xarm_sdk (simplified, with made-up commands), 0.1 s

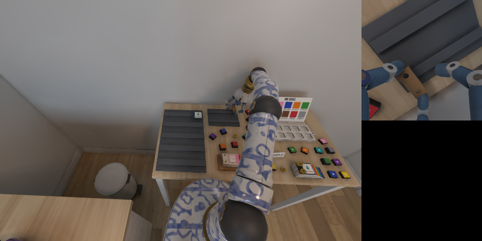R 671 -151 52, 0 24 -97, 87 49 12, 53, tips 0 -37 146, 25 15 145, -32 21 147. Base. Camera 16 153 743, 62 1 -78, 2 -100 0
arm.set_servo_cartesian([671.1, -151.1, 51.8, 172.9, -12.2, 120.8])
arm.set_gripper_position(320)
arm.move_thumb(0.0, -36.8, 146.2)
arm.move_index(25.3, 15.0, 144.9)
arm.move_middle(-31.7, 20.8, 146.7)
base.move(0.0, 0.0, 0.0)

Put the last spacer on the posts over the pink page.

arm.set_servo_cartesian([642.3, -142.3, 71.1, 172.8, -12.4, 120.6])
arm.set_gripper_position(231)
arm.move_thumb(0.0, -32.5, 145.3)
arm.move_index(25.1, 15.0, 145.0)
arm.move_middle(-27.7, 12.8, 144.7)
base.move(-0.2, -0.1, 0.0)
